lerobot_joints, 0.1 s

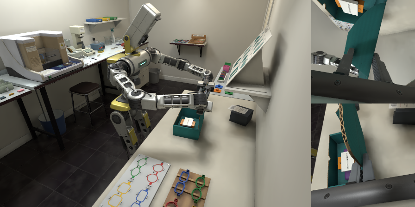R joints 78 40 -74 63 -54 78 -77, 553 -154 198, -4 76 -65, 100 6 0, 2. L joints 62 38 -67 80 131 -52 -73, 523 34 182, 6 -94 -35, 100 6 0, 38. Torso joints 465. Base. Camera 693 -1082 736, -36 80 -48, 91 41 -2
{"right_j1.pos": 77.9, "right_j2.pos": 39.9, "right_j3.pos": -74.2, "right_j4.pos": 62.5, "right_j5.pos": -54.1, "right_j6.pos": 78.3, "right_j7.pos": -76.5, "right_grip.pos": 2, "left_j1.pos": 62.1, "left_j2.pos": 37.7, "left_j3.pos": -67.2, "left_j4.pos": 79.7, "left_j5.pos": 131.1, "left_j6.pos": -52.4, "left_j7.pos": -72.6, "left_grip.pos": 35, "t1.pos": 464.9, "forward.pos": 0.0, "left.pos": 0.0, "turn_left.pos": 0.0}

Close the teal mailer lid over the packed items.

{"right_j1.pos": 77.7, "right_j2.pos": 39.9, "right_j3.pos": -74.1, "right_j4.pos": 62.9, "right_j5.pos": -53.9, "right_j6.pos": 77.9, "right_j7.pos": -76.4, "right_grip.pos": 0, "left_j1.pos": 62.8, "left_j2.pos": 34.7, "left_j3.pos": -67.9, "left_j4.pos": 78.2, "left_j5.pos": 130.0, "left_j6.pos": -51.2, "left_j7.pos": -71.6, "left_grip.pos": 26, "t1.pos": 465.2, "forward.pos": -0.1, "left.pos": -0.1, "turn_left.pos": 0.0}
